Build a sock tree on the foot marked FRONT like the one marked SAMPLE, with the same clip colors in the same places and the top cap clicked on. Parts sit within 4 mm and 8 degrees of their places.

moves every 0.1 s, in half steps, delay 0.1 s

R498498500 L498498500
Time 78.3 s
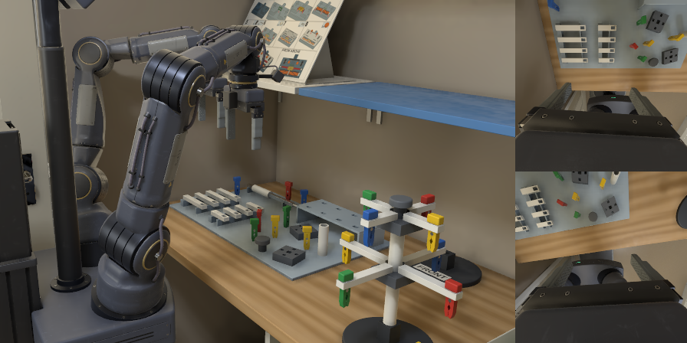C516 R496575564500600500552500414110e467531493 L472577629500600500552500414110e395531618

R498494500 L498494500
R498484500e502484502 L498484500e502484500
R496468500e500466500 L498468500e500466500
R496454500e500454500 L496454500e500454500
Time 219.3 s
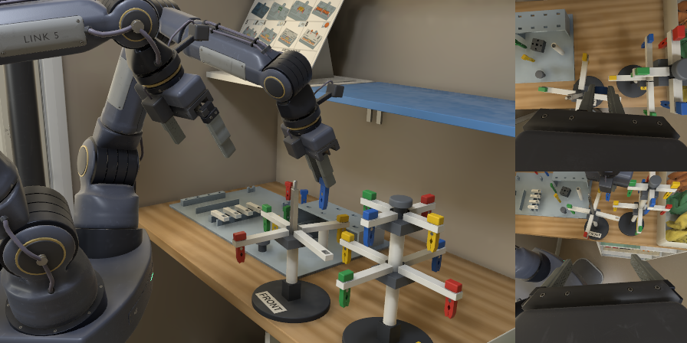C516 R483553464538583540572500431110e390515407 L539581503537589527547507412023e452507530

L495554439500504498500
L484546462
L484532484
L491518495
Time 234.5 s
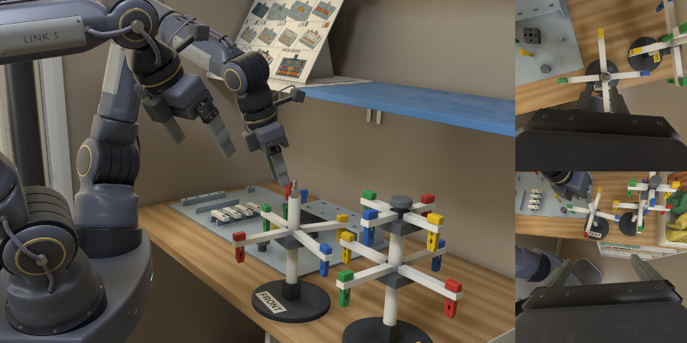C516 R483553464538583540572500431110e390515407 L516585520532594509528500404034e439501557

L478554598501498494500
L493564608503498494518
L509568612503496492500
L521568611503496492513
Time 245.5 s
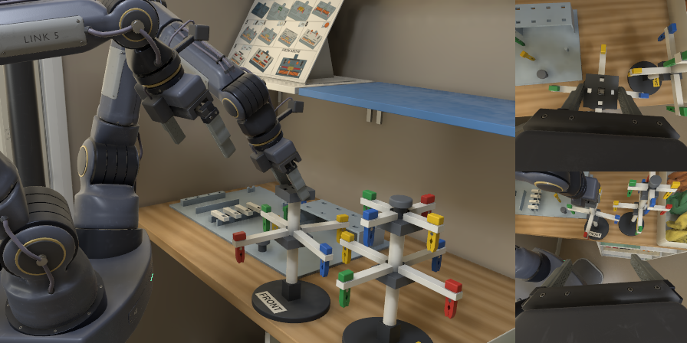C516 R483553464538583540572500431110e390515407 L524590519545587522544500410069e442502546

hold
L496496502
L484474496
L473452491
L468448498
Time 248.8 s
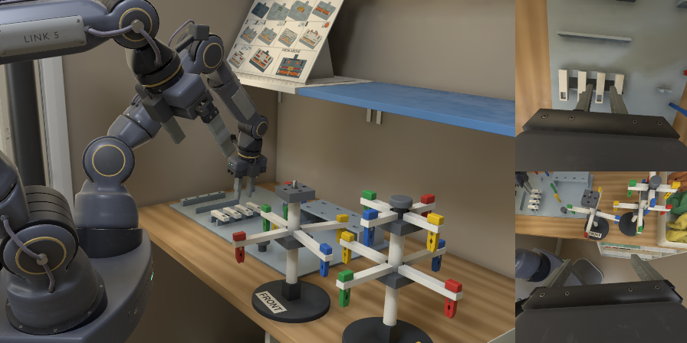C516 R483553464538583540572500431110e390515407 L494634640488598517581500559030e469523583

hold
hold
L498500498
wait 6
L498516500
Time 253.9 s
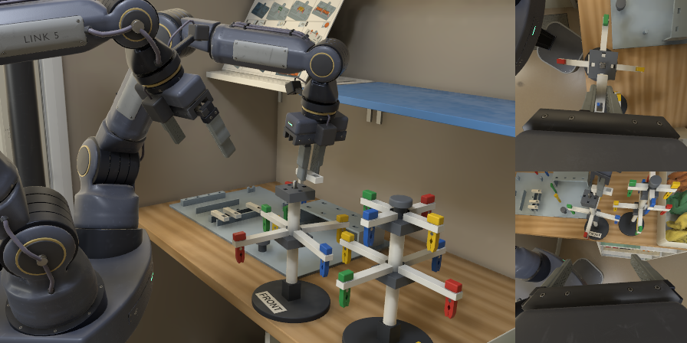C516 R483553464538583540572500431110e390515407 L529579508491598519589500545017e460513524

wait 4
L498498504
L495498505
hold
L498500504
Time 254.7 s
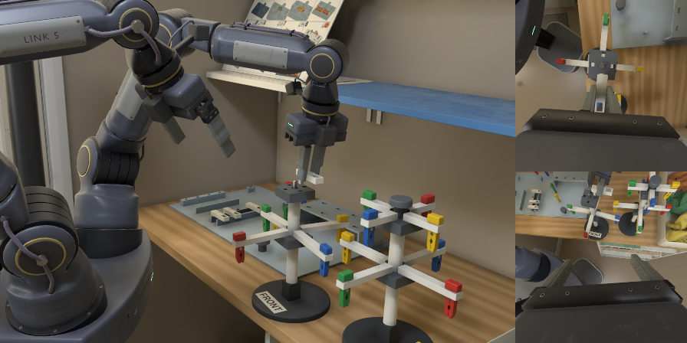C516 R483553464538583540572500431110e390515407 L528579508491598519589500545017e460513524

hold
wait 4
L498500502
L498506502498500500500
L498510502
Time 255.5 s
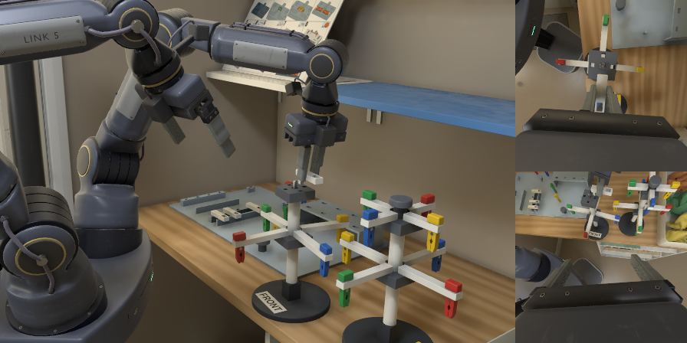C516 R483553464538583540572500431110e390515407 L529579508491598519589500545017e460513524

L498510502498500498500
L498510502498500498500
L498510502
L498510502
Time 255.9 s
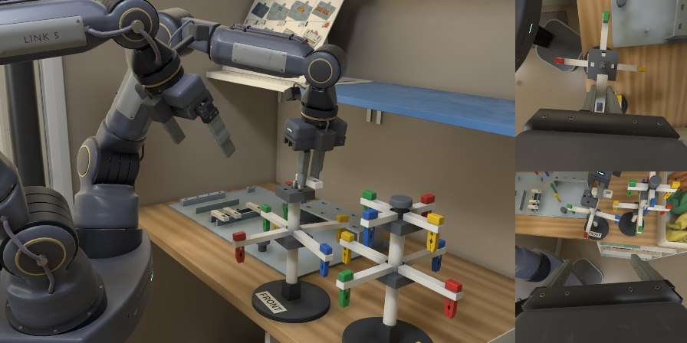C516 R483553464538583540572500431110e390515407 L529582508491598517589500545017e460512524

L498510502
L498510502
L498510504
L498510504
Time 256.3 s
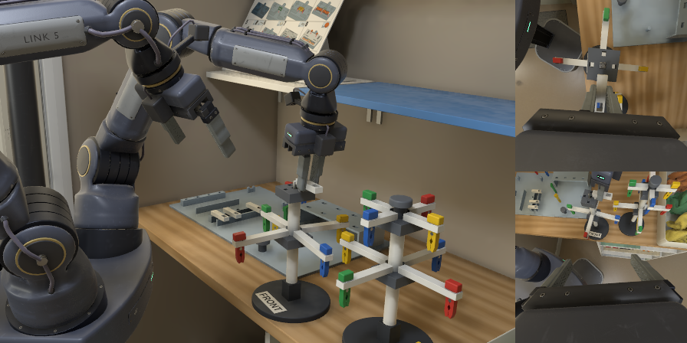C516 R483553464538583540572500431110e390515407 L529585508491598517589500545017e461513524

L498510502
L498510502
L498510502
L498508502
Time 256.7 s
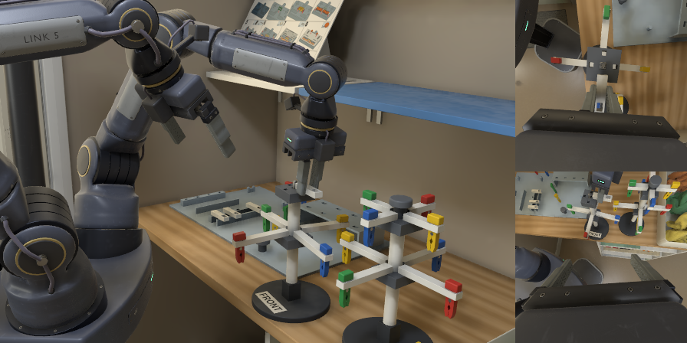C516 R483553464538583540572500431110e390515407 L529587508491598517589500545017e461513524

hold
hold
L498500504500500500510
hold
hold
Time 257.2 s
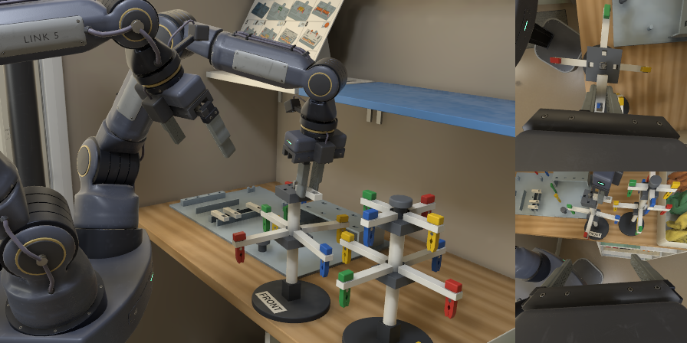C516 R483553464538583540572500431110e390515407 L529587508491598517589500545017e461513524

hold
L498494502
L498474498
L498454500
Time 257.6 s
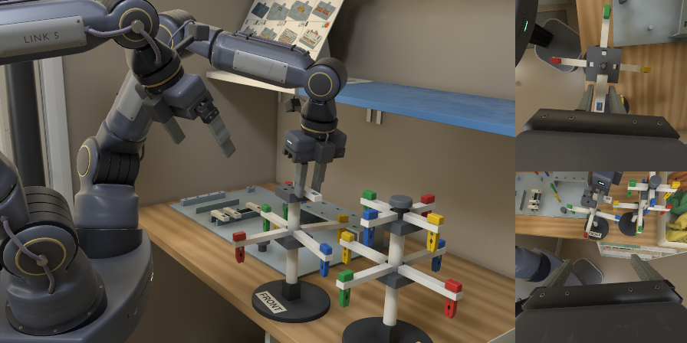C516 R483553464538583540572500431110e390515407 L529586508491598517589500545027e461513524

L490452515
L477464538
L461484570
L448504597
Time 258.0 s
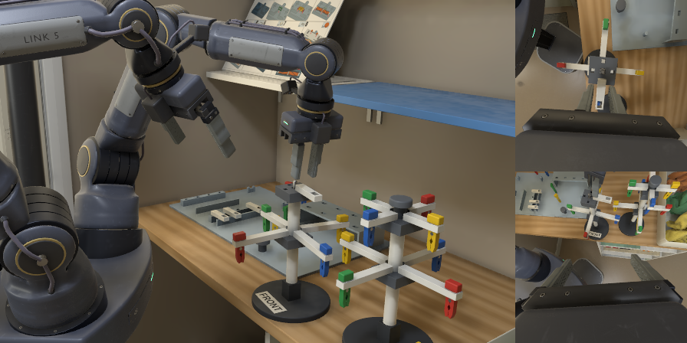C516 R483553464538583540572500431110e390515407 L526578513491598517589500545027e458511526

L441520610502498502500
L440530614506496503500
L442540618508494503500
L446542614508494503500
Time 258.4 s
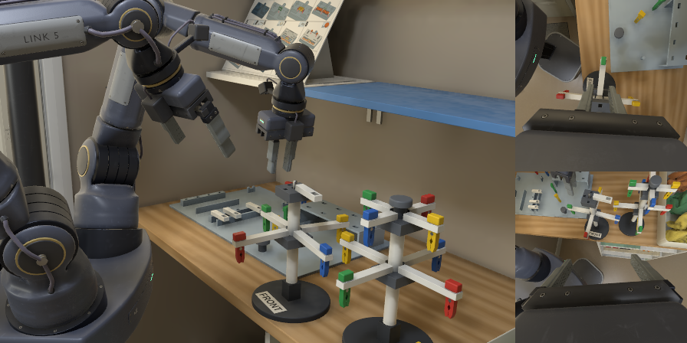C516 R483553464538583540572500431110e390515407 L514583535490598519588500547027e448504540

L448546615507494505500
L448548615507494505503
L450552617507494505500
L452552615508494503500
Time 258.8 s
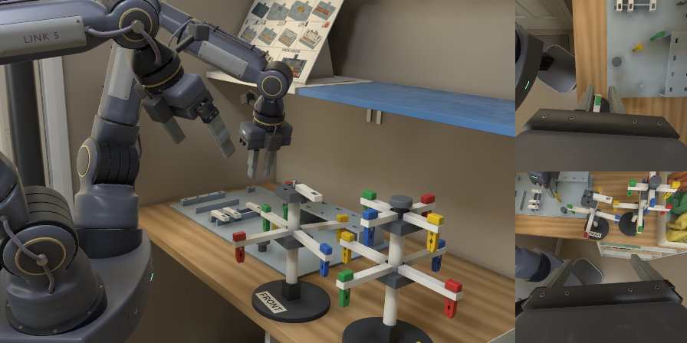C516 R483553464538583540572500431110e390515407 L504593559486596524586500550028e442502551

L454554615507494505500
L454554613507494505500
L456556612508494503500
L458560614508494503500
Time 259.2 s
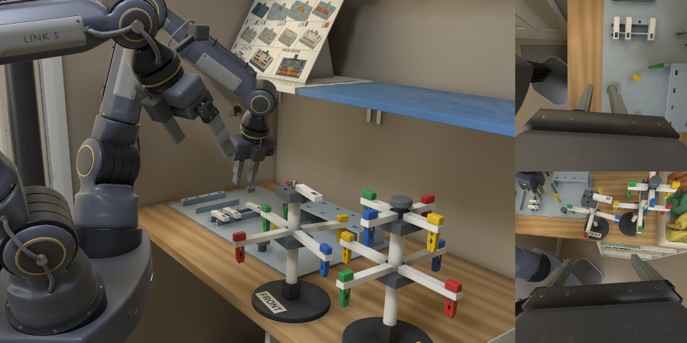C516 R483553464538583540572500431110e390515407 L493606585481594528584500555030e444503558

L460560614507494505500
L460562612507494505500
L463562610506496503500
L463562606504498500500
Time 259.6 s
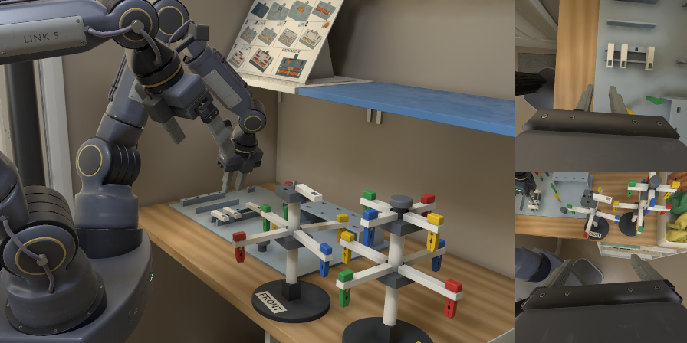C516 R483553464538583540572500431110e390515407 L486618606477592531581501558030e452506560

L467558595502498500500
L468554581
L475540555
L477528538
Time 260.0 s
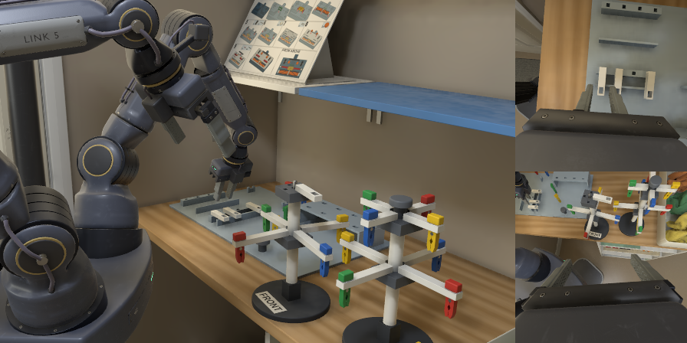C516 R483553464538583540572500431110e390515407 L479630624476592532581501559030e463513567

L486516518
L491510509
L496504502
hold
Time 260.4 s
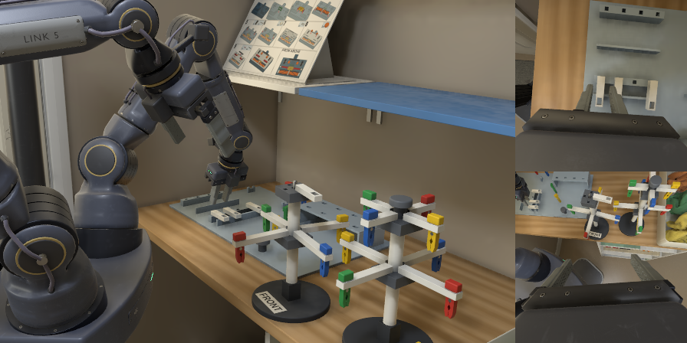C516 R483553464538583540572500431110e390515407 L477633628476592532581500559030e466516571

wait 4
L500500500
hold
hold
L498500500
hold
hold
hold
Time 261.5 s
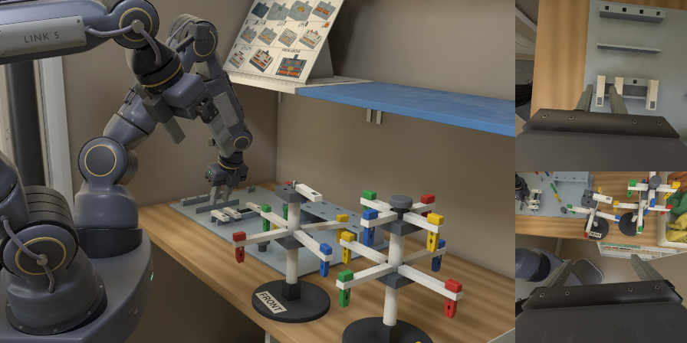C516 R483553464538583540572500431110e390515407 L477633627476592532581500559030e466516571

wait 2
L498518500502500500500
L498536500
L500544502
L498542502
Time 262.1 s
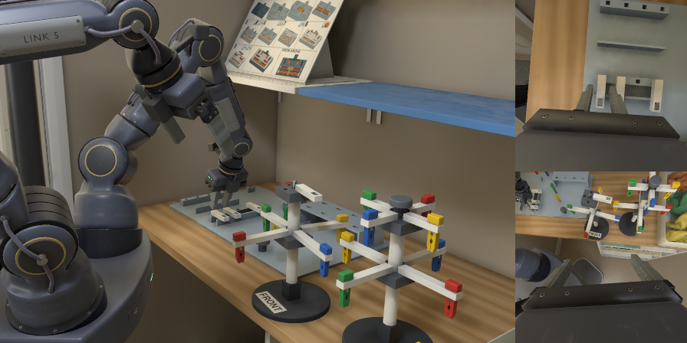C516 R483553464538583540572500431110e390515407 L477638627476591533581500559030e469518571

L498532502
L498524500500500498479
hold
L498504500500500500500
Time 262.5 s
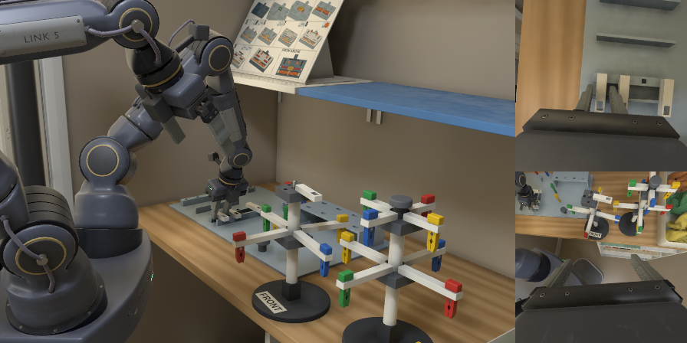C516 R483553464538583540572500431110e390515407 L477645627476591533581499559030e475523572

L498500502
hold
hold
hold
hold
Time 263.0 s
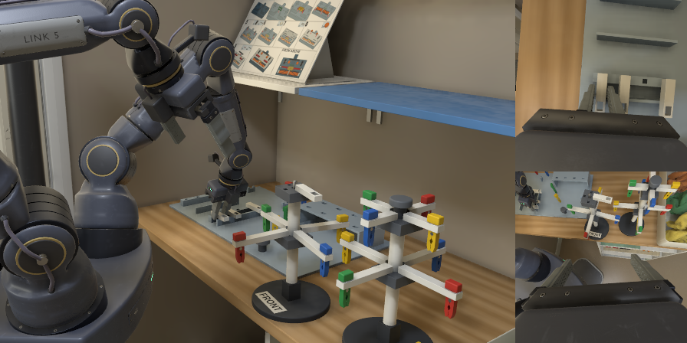C516 R483553464538583540572500431110e390515407 L477645627476591533581500559018e475524572

hold
hold
L498494500
L498472500
L498444496
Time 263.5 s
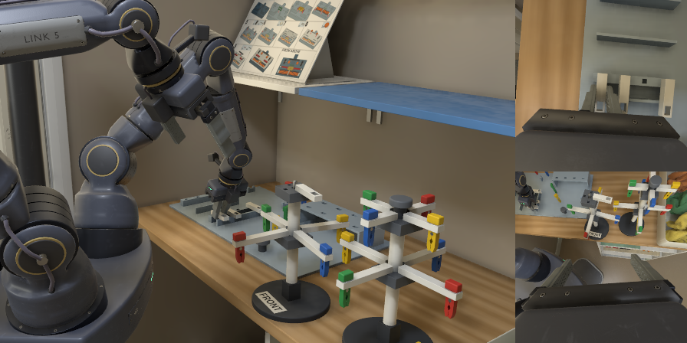C516 R483553464538583540572500431110e390515407 L477644627476591533581500559017e475523572

L503414478500502500500
L507396455500506500500e412432461
L514392431500518500500e392430459
L520398416500530500500e379438471
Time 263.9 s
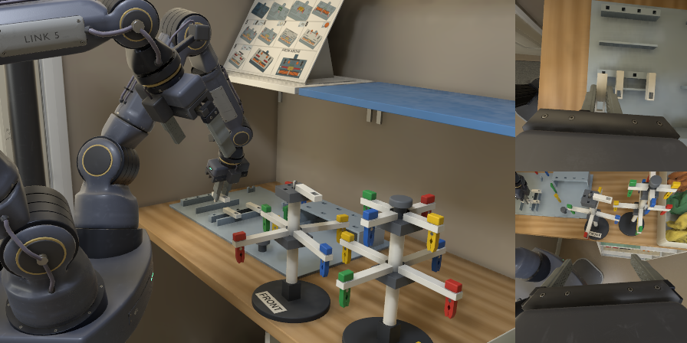C516 R483553464538583540572500431110e390515407 L478626621478591534583499556017e462512566

L523410408500546502500e372454495
L525416404500556502500
L528422401500562502500
L530430401500562500500
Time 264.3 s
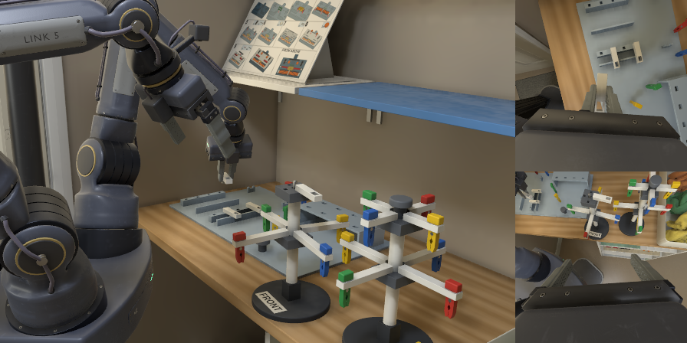C516 R483553464538583540572500431110e390515407 L484607602490591539597499525017e435502566

L533434395500562500500
L533436393500562500500
L536438387500564500500
L536442385500564500500
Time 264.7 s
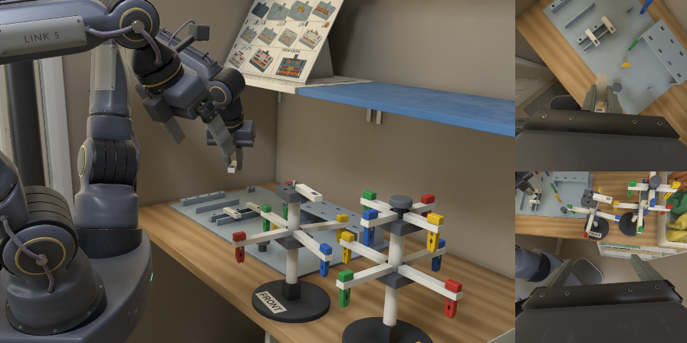C516 R483553464538583540572500431110e391515407 L492592577511591539597499475017e419505580

L536446383500564500500
L536452383500564500500
L538456380500564500500
L538462380498562500500
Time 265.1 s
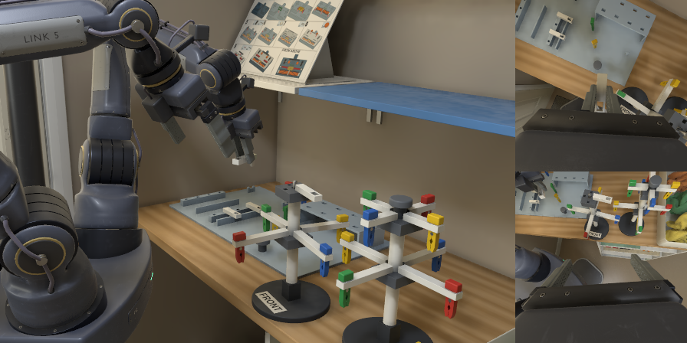C516 R483553464538583540572500431110e390515407 L499583555525591533579500439017e421504577

L541466378498556500500
L541472378498550500500
L538482384500534500500e529486413
L535492393500522500500e529490407
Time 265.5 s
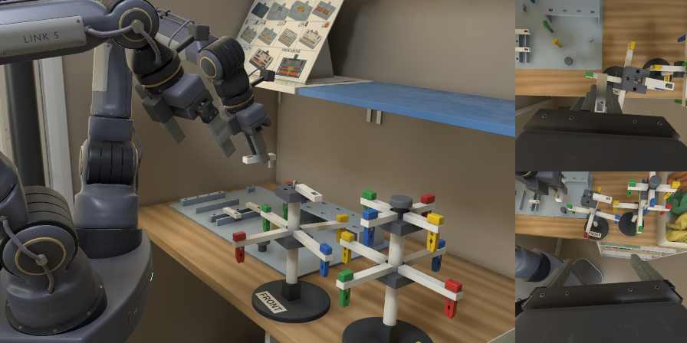C516 R483553464538583540572500431110e390515407 L509576526535591520548500413017e428500560

L528504417
L521512444
L511516475
L503512494
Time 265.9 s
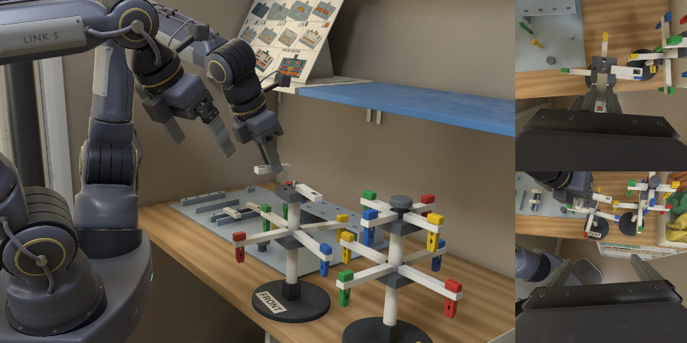C516 R483553464538583540572500431110e390515407 L514577513536591518545500411017e432500548

L498508502498500500500
hold
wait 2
L498498504
hold
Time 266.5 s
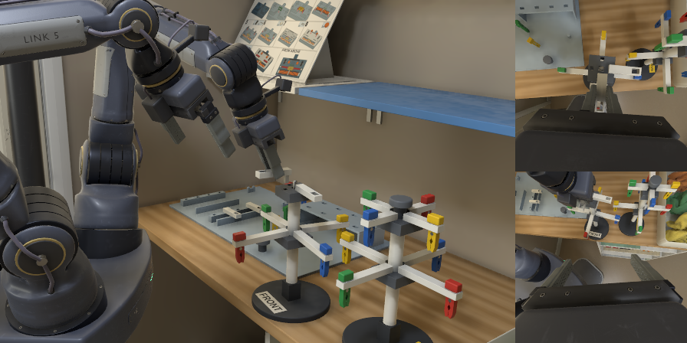C516 R483553464538583540572500431110e390515407 L514579513536591518545499411017e433500547

L497498506
hold
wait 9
L496502502
L496506502500500498500
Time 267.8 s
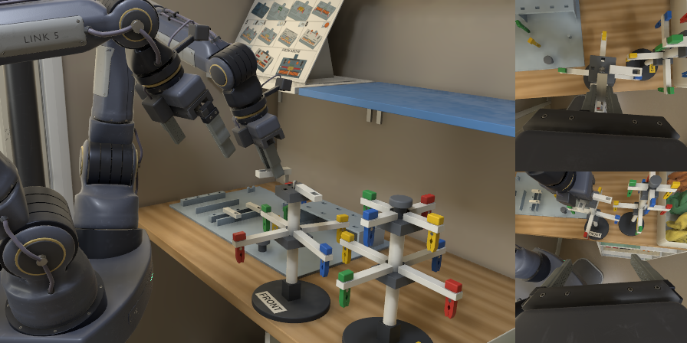C516 R483553464538583540572500431110e390515407 L514579513536591518545500411017e432500547

L498510502
L498512502500500498500
L498512502
L498510502
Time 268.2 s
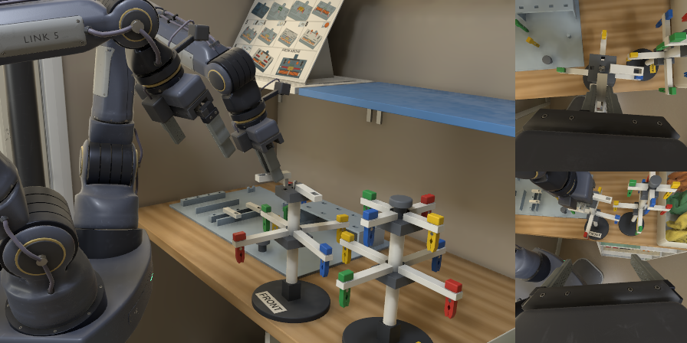C516 R483553464538583540572500431110e390515407 L514581513537591518545499411017e433500547

L498510504
L498510504
L498510502
L498512502
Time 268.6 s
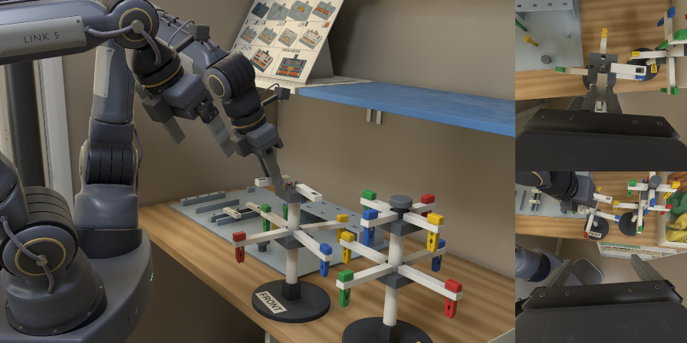C516 R483553464538583540572500431110e390515407 L514583513538591518545499411017e433500546

L498512502
L498510502
L498510502
L498510502
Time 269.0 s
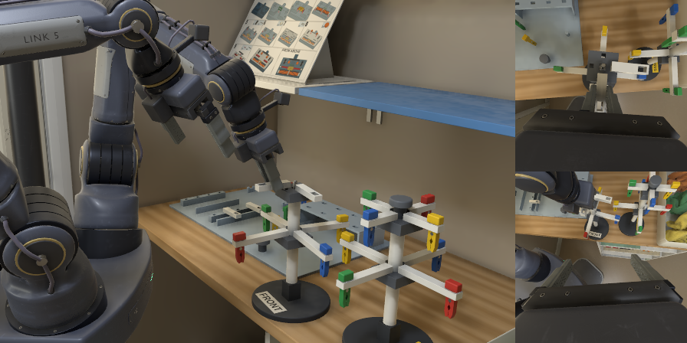C516 R483553464538583540572500431110e390515407 L514586513537591518545499411017e434500545

L498508504
hold
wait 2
L498502502500500500510
hold
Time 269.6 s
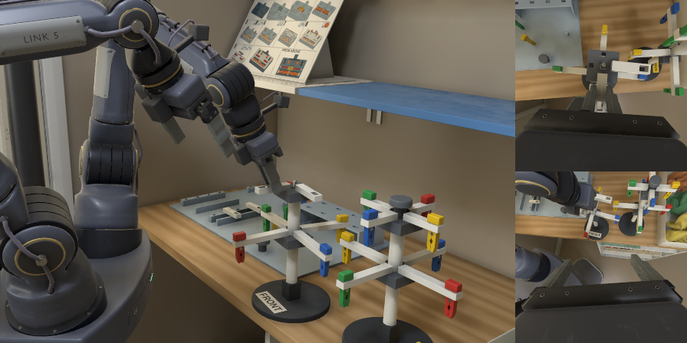C516 R483553464538583540572500431110e391515407 L514587513538591518545499411017e434500544

hold
L498502504498500502500
hold
hold
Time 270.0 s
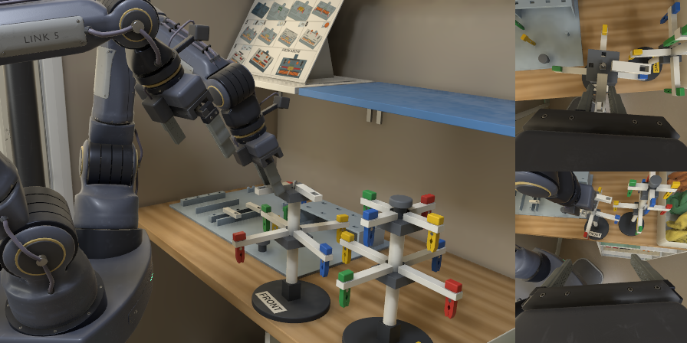C516 R483553464538583540572500431110e391515407 L514587513538591518545499411027e434500544

L492488499
L486472496
L479458506
L473454525500502500500
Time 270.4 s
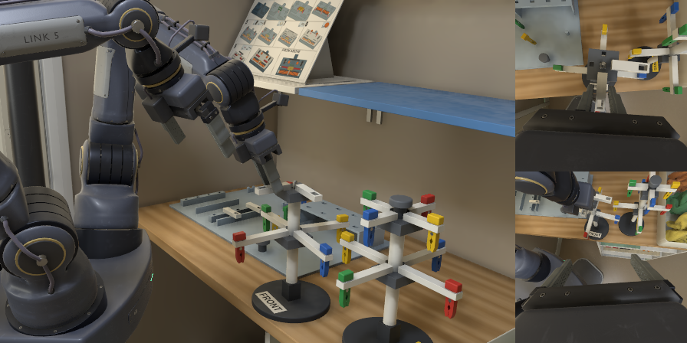C516 R483553464538583540572500431110e390515407 L513585513537591518545499411027e433500546

L467468555500506502500
L460492586500512504500
L457520606497520506500
L460540618497530508500
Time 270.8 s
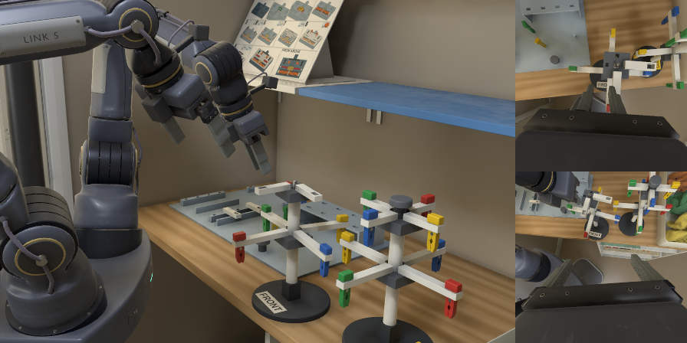C516 R483553464538583540572500431110e390515407 L506579522537592516540499409027e427500561

L468552619497538512500
L473560622498544514500
L480562616500544514500e465528558
L484564619500546514500e475520537
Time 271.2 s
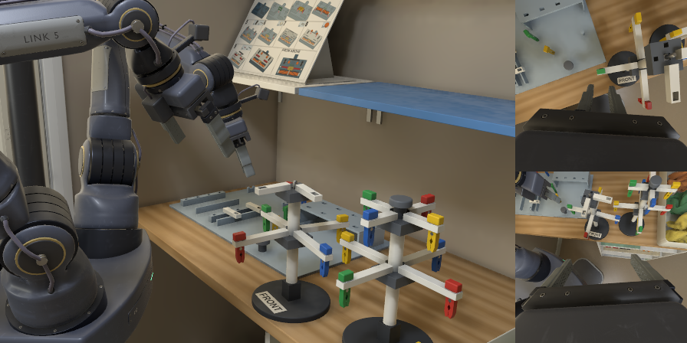C516 R483553464538583540572500431110e390515407 L499591550532595503512499401027e416508586

L491556610501542512503e490508515
L495544590503534510500e505494493
L497538576503530508500e521484472
L498532566503526508500e540466432
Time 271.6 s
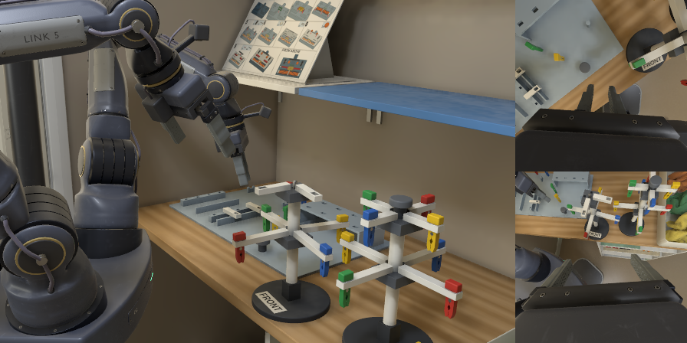C516 R483553464538583540572500431110e391515407 L497601569524597496487499401027e415509588

L499526562503522506500e564454387
L504520555503520504500e576464390
L504524555503518504500e579484425
L502524551502518504500e569500460
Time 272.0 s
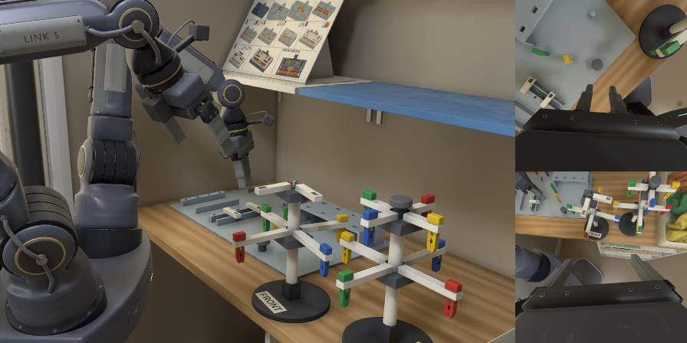C516 R483553464538583540572500431110e391515407 L497607582518598494471499404030e426502569

L502524555502520504500e570506474
L505530573503528506500e593518479
L508542600505536509500e615534498
L514550618507542509500e618550526
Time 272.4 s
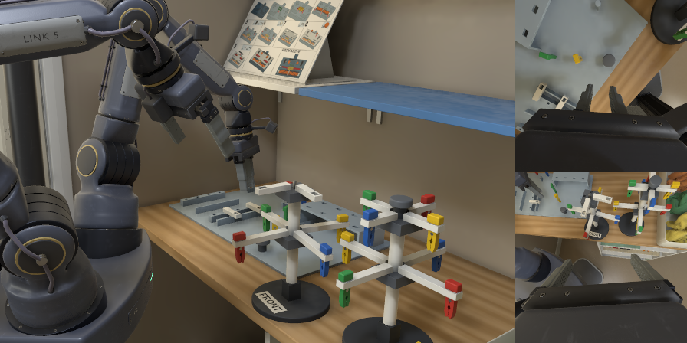C516 R483553464538583540572500431110e390515407 L499613596512599493454499411030e450506563

L515550627509544509500e601558548
L516548633509544509500e589568561
L516546633509540509500e575574565
L513544624507532505500e556574567
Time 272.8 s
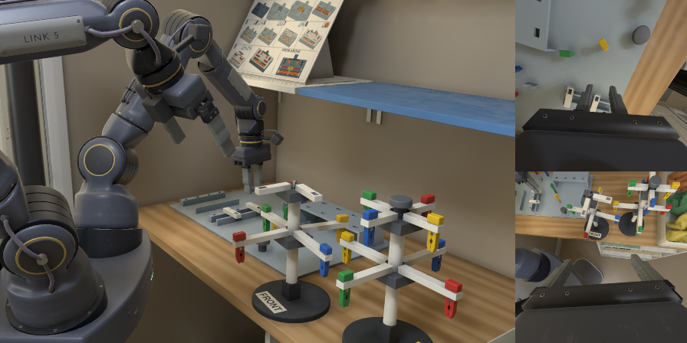C516 R483553464538583540572500431110e390515407 L502623619504600495431499427030e465515571

L507540612506522503500
L497534590506512501500
L486526563504506500500
L484518534
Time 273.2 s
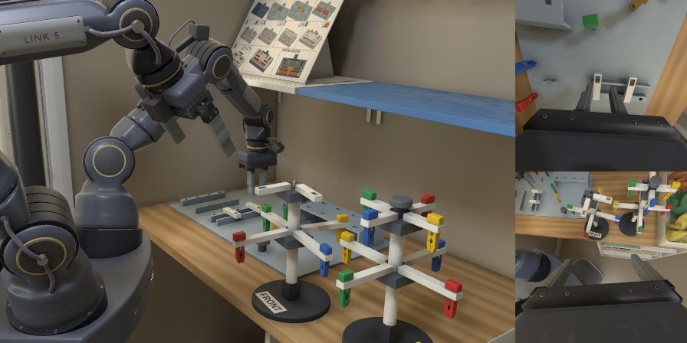C516 R483553465538583540572500431110e390515407 L504632642500600499420499440030e474529585

L486510514
L494504503
hold
hold
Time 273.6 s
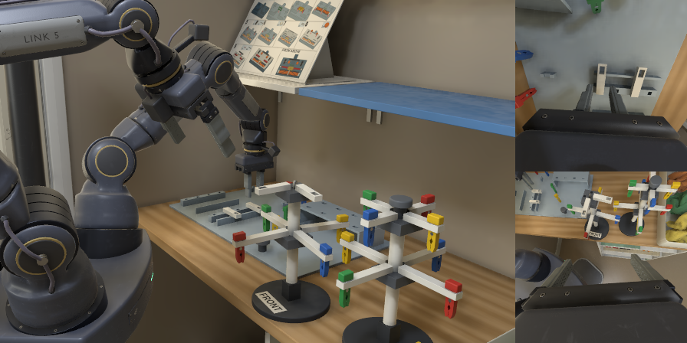C516 R483553464538583540572500431110e390515407 L502635646500600499419500441030e474532588

hold
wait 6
L498516498
L498534498
L498546500
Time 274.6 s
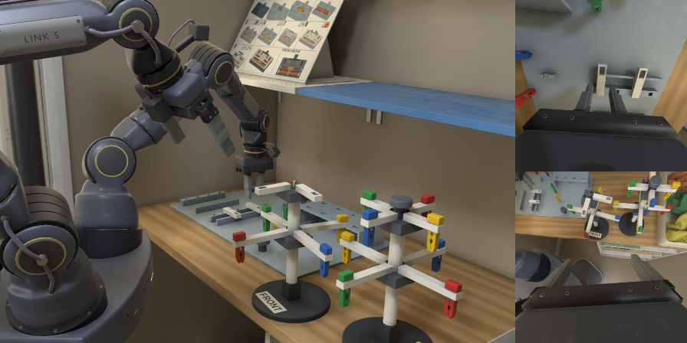C516 R483553464538583540572500431110e390515407 L502637646500600500419500441030e475532588

L498542502
L498532500
L498522500502500498479
L498512500
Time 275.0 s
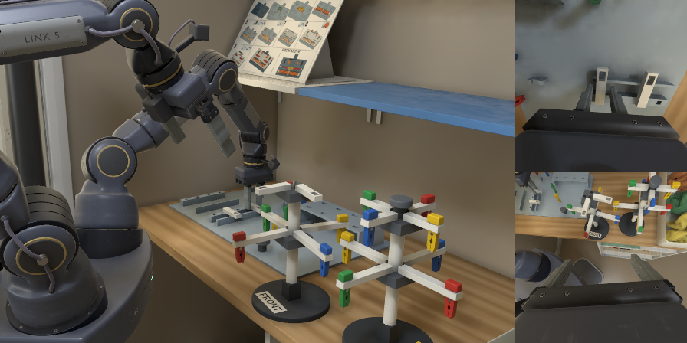C516 R483553465538583540572500431110e390515407 L502645646500600500419500441030e477537590

hold
hold
hold
hold
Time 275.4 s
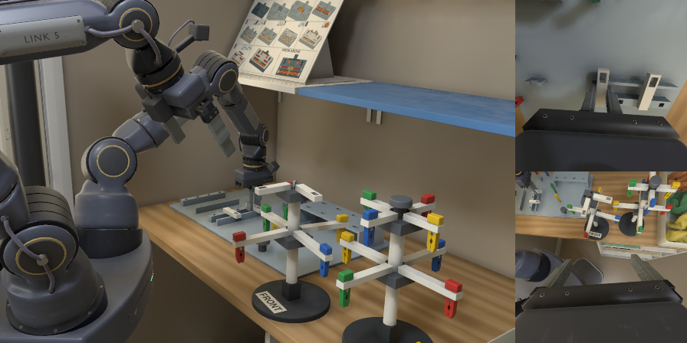C516 R483553465538583540572500431110e390515407 L502646646500600501419501441017e477537591

L498496500
L498476500e501492490
L498454498
L498442482
L497442461
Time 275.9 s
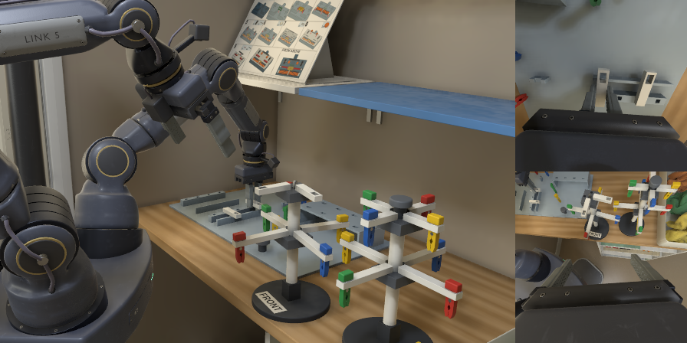C516 R483553465538583540572500431110e390515407 L502641646500600500419501441017e476535589

L494440431500494502500
L493438403500486502500
L495440387500474500500e466432417
L498442381498462500500e464438413
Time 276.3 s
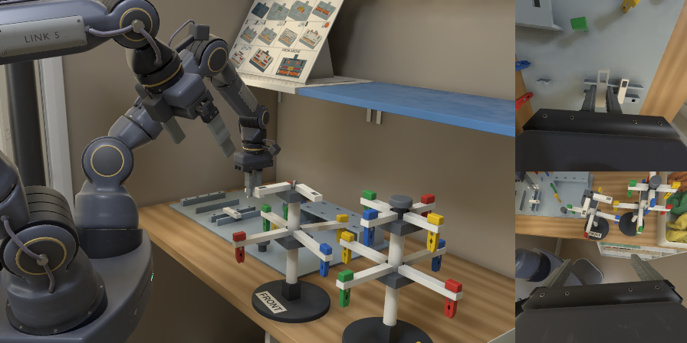C516 R483553465538583540572500431110e390515407 L502629633500600501422501437017e470523578

L504444382498454500500e462448413
L508444382498450502500e460456415
L510444384500450502500e462464415
L514442385500450502500e464472413
